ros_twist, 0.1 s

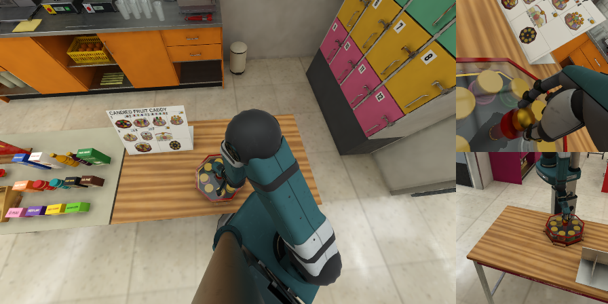R 130 397 126, 0 0 -100, 21 98 0, 7, tips 1 31 125, 29 61 126, 6 45 70. Base. Head 40 66. Camera -14 212 927, 31 26 -91, 64 -77 0

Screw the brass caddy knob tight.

twist: {linear: {x: 0.000, y: 0.000, z: 0.000}, angular: {x: 0.00, y: 0.00, z: 0.00}}
gripper: {position: 0.000}
thumb: {thumb_x: 0.000, thumb_y: 0.000, thumb_z: 0.000}
index: {index_x: 0.000, index_y: 0.000, index_z: 0.000}
middle: {middle_x: 0.000, middle_y: 0.000, middle_z: 0.000}
cmd_vel: {linear: {x: 0.000, y: 0.000}, angular: {z: 0.00}}
head: {pan: 0.00, tilt: 0.00}
